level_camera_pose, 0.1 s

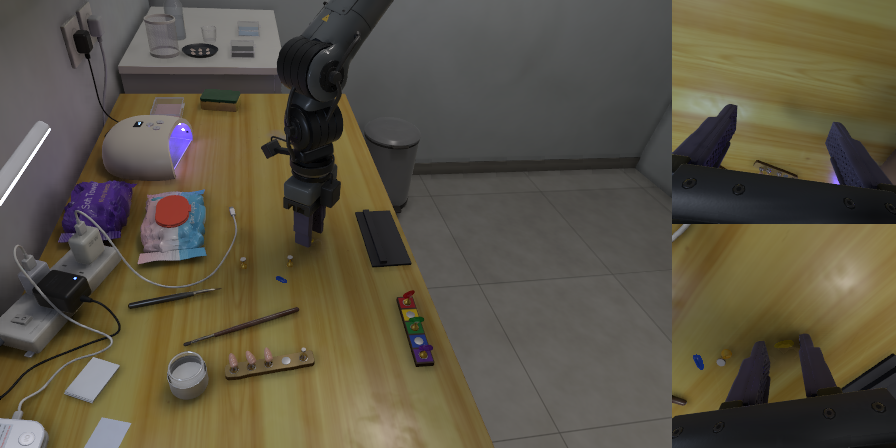R -11 515 611, 0 100 0, 45 0 89, 33. L 71 425 52, -12 99 -2, 16 0 -99, 94. Base. Camera 540, 4 63 78, 100 -7 0
R497629403500600500545500589033 L518606263488599498516500401094 B500500500

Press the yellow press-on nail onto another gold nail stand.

R497632402500600500545500589033
